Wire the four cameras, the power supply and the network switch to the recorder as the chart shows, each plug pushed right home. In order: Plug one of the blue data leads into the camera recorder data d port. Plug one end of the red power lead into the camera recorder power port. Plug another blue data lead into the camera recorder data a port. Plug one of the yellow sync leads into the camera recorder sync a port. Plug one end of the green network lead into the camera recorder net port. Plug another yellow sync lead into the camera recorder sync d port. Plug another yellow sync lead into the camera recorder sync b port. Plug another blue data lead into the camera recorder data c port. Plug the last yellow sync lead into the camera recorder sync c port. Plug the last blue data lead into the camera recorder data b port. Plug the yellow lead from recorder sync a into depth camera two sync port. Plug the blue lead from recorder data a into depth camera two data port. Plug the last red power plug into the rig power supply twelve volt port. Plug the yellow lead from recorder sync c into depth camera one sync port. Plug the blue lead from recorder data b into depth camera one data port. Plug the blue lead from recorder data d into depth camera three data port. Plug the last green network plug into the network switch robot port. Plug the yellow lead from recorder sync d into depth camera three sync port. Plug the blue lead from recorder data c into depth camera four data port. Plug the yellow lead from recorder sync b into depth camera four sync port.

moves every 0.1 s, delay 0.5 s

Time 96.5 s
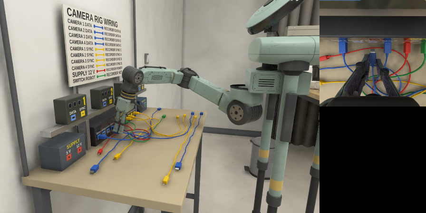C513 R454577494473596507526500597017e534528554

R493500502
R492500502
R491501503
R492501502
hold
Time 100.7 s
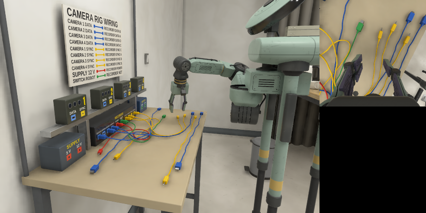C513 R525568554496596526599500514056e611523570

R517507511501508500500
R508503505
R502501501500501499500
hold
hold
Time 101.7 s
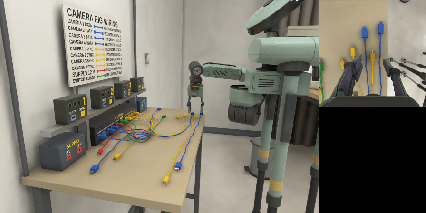C513 R551575574507596526596500473056e636529561

R500515499
R500512500
R500507500
hold
R501504500500500499464
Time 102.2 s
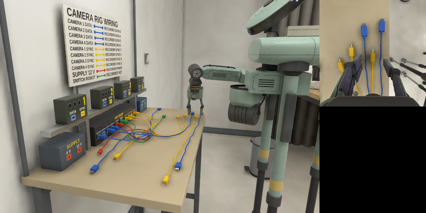C513 R551579574508596526596500473056e636532562

hold
hold
hold
hold
hold
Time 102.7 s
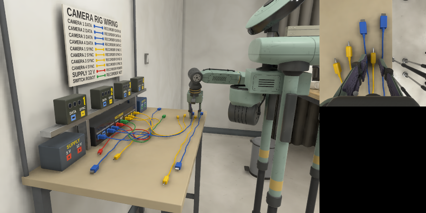C513 R551584574507596527596501472027e636534563

hold
hold
R501493499500498499500e501493498
R499483499500496499500e499490498
R488477501500491500500e491490502
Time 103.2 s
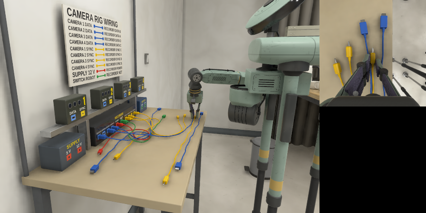C513 R550584574507596527596501472013e636534563

R476476502500486500500e482491508
R470477502500482500500e477492510
R469479501500481500500
R469482500500481500500
R469485499500482500500
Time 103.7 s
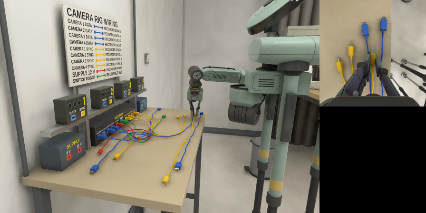C513 R550579574506596527597500476013e636532562

R468487497500482501500
R468489495500482501500e477497507
R468493492501481501500
R467495490501481501500
R466498489500482500500
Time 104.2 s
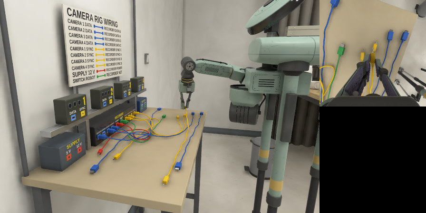C513 R534568574498596527600499509013e624528567

R466499489500482500500
R466500488500482501500e474502505
R466501488500482501500e474501504
R466502488500481500500
R467504490500481500500
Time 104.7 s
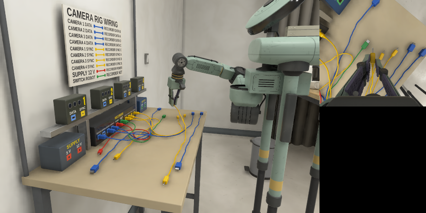C513 R516564570488596525591500542013e611528572

R467506491500481501500
R468509493500482501500
R469513495500482501500e478510502
R469516497500482501500e479510501
R471519500500482501500
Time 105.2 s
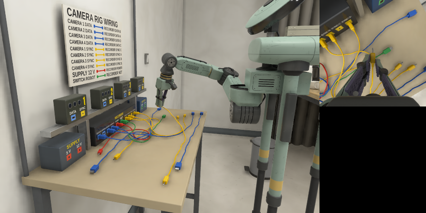C513 R498564564481596519571500570013e595529575

R473520501500483501500
R479516501500487500500
R485511501501491500500
R492506500501495501500
R498502500500498501500
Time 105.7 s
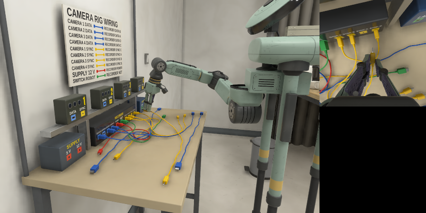C513 R481571561475596512543500590013e582534576

R500500500
hold
hold
hold
hold
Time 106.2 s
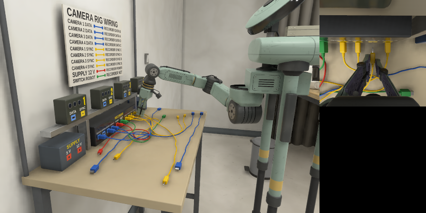C513 R473577561473596507526500597013e574541576

R497499501500500499500
R494499502
R493500502500499499500
R493500503
R492499502
R491500502
R491500502
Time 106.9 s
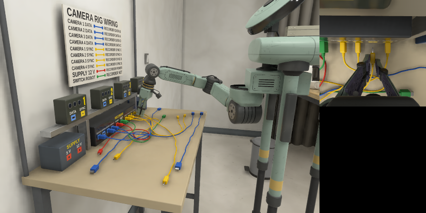C513 R472577562474596507526500597013e574541576

R491500503e494496498
R490500503
R489500503
hold
R494501502
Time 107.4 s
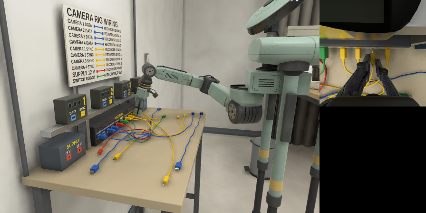C513 R468577563475597507525500597013e570541575

hold
hold
R498501501
R501501500
hold
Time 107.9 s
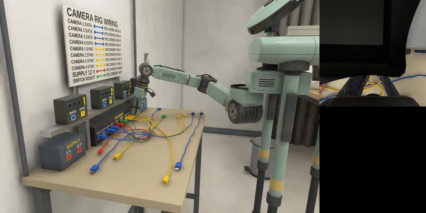C513 R466577563477597506525500597013e566539574

hold
R500500500500500500514
R500500500500500500509
hold
hold
R501499500
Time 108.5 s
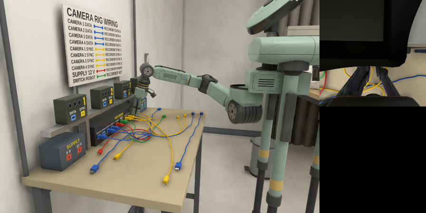C513 R466577563475597507525500597013e568540575

R504491499
R509482495500499500534
R518478485500495500500
R525480473500491500500e518491502
R529487464500487500500e520496503
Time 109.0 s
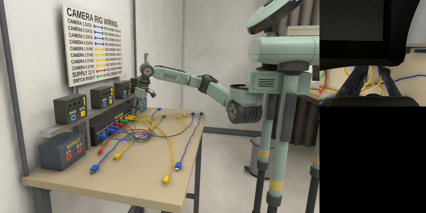C513 R466577563475597507525500597022e568540575

R530494458500484500500e518500503
R529498453499482500500e512503502
R525499452499483499500e505503501
R520499450499482499500e497502500
R516500448499482499500e491501499
